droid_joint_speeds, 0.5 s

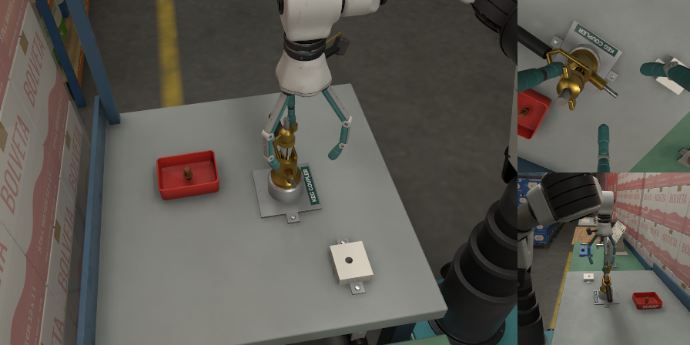R joints 122 46 -100 134 111 -84 -5, 426 -116 165, 0 0 -100, 0 100 0, 101, tips 0 -58 200, 49 28 200, -49 28 200. Torso joints 310. Camera 596 476 814, -10 -64 -76, -98 20 -3

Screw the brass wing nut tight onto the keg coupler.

[0.00, -0.08, 0.03, 0.02, 0.01, 0.03, 0.10, 0.44, 0.000, 0.007, 0.000, 0.000, 0.000, 0.000, 0.000, 0.000, 0.000, 0.000]
